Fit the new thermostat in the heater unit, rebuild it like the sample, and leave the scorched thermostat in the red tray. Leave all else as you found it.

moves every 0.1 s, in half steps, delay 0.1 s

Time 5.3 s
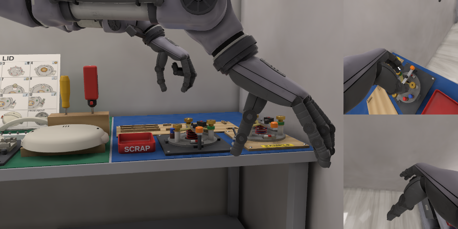C510 R541537375500600500595500470096t515488623i526605624m505606625r484606622l460602603e436475375 L504524491500600500404500529035t515479625i523429626m505429625r489460566l473463560e407467533

Lt500501500m500501500
L500500500500506500500t500496499i500505499m500504499r500500499l500500499
L499506502500524500500t500499500i500501500m500501500r500501500l500499500
L502512504500544500500t500492499i500503499m500503499r500500499l500500499
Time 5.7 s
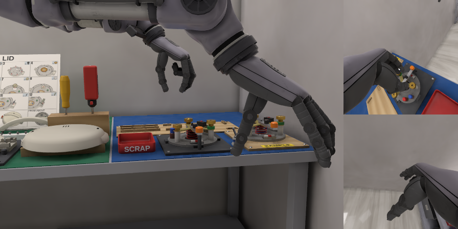C510 R540537374500600500595500470096t515488623i526605624m505606625r484606622l460602603e436475375 L504524491500600500406500533028t515476624i522433625m505432625r489460565l473463559e409465535

L502516507500566500500t499500500i500498500m500499500r500500501l500500501
L501520506500580500500t500501500
L502522507500586500500
L502522507499588502500
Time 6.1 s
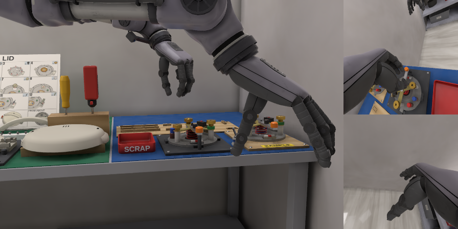C510 R540537375500600500595500470096t515488623i526605624m505606625r484606622l460602603e436475375 L504529492500600501434499575028t515474624i522431625m505432625r489460566l473462560e421455544

L502520507500590503500
L502520504499598502500
L502522501499602502500
L502522504499602502500
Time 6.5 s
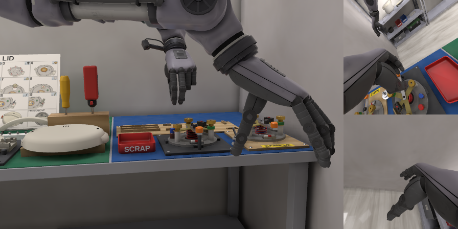C510 R541537375500600500595500470096t515488623i526605624m505606625r484606622l460602603e436475375 L505533494501600500498500600029t515475624i522431625m505431625r489460566l473462560e434464534

L502524504500600503500
L502522504502596501500
L500526503502574501500
L500534500503552502500
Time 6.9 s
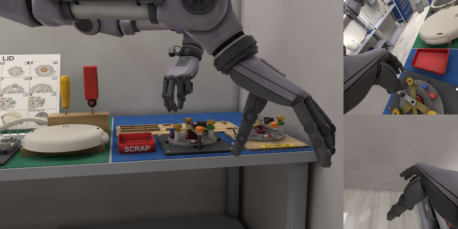C510 R541537375500600500595500470096t515488623i526605624m505606625r484606622l460602603e436475375 L505538495501600499564500577029t515475624i522431625m505431625r489460566l473462560e446476515

L498526499503528502500
L498512499
hold
L500500500
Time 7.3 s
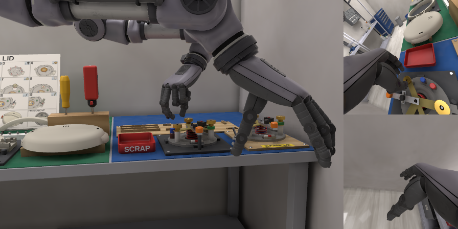C510 R541537375500600500595500470096t515488623i526605624m505606625r484606622l460602603e436475375 L505543495500600500576500565029t515475624i522431625m505431625r489460566l473462560e449478509

hold
hold
L501512498
L505524496
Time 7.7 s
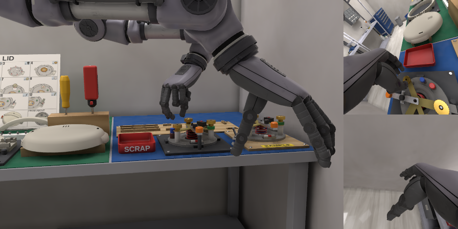C510 R541537375500600500595500470096t515488623i526605624m505606625r484606622l460602603e436475375 L505543495500600500576500565029t515475624i522431625m505431625r489460566l473462560e449478508

L504530495
L502526497
L500522500
L500516500
